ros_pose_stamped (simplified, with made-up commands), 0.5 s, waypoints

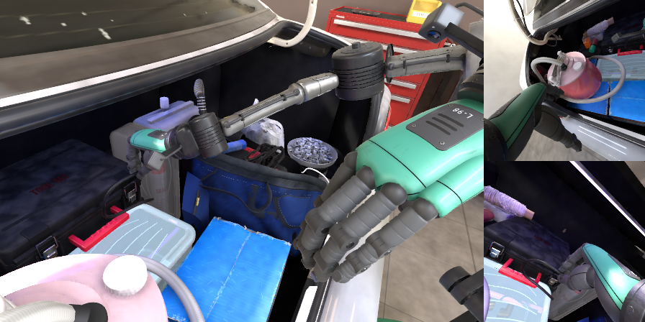R 694 -484 767, 27 -24 -93, 60 -72 36, 0, tips 14 40 125, 20 55 127, 4 51 126, -13 49 122, -27 49 109. L 492 -72 968, 0 0 -100, -100 0 0, 96, tips 15 12 123, 21 -106 124, 4 -106 125, -13 -107 122, -28 -104 102. Camera 677 70 1165, -31 -77 -55, -95 31 10
right_pose: {position: {x: 0.6935, y: -0.4836, z: 0.7674}, orientation: {x: 0.923, y: 0.338, z: 0.085, w: 0.164}}
right_gripper: {position: 0.0000}
right_thumb: {thumb_x: 0.0140, thumb_y: 0.0397, thumb_z: 0.1251}
right_index: {index_x: 0.0196, index_y: 0.0550, index_z: 0.1265}
right_middle: {middle_x: 0.0042, middle_y: 0.0514, middle_z: 0.1262}
right_ring: {ring_x: -0.0132, ring_y: 0.0486, ring_z: 0.1224}
right_little: {little_x: -0.0272, little_y: 0.0489, little_z: 0.1095}
left_pose: {position: {x: 0.4918, y: -0.0716, z: 0.9678}, orientation: {x: -0.707, y: 0.707, z: -0.001, w: 0.001}}
left_gripper: {position: 0.0960}
left_thumb: {thumb_x: 0.0151, thumb_y: 0.0120, thumb_z: 0.1231}
left_index: {index_x: 0.0211, index_y: -0.1057, index_z: 0.1242}
left_middle: {middle_x: 0.0040, middle_y: -0.1062, middle_z: 0.1253}
left_ring: {ring_x: -0.0125, ring_y: -0.1069, ring_z: 0.1216}
left_little: {little_x: -0.0281, little_y: -0.1044, little_z: 0.1022}

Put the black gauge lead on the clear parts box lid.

right_pose: {position: {x: 0.7155, y: -0.4940, z: 0.7529}, orientation: {x: 0.921, y: 0.343, z: 0.081, w: 0.164}}
right_thumb: {thumb_x: 0.0170, thumb_y: 0.0641, thumb_z: 0.1151}
right_index: {index_x: 0.0194, index_y: 0.0395, index_z: 0.1204}
right_middle: {middle_x: 0.0046, middle_y: 0.0444, middle_z: 0.1218}
right_ring: {ring_x: -0.0127, ring_y: 0.0465, ring_z: 0.1214}
right_little: {little_x: -0.0271, little_y: 0.0488, little_z: 0.1095}
left_pose: {position: {x: 0.4915, y: -0.0715, z: 0.9676}, orientation: {x: -0.707, y: 0.707, z: -0.001, w: 0.000}}
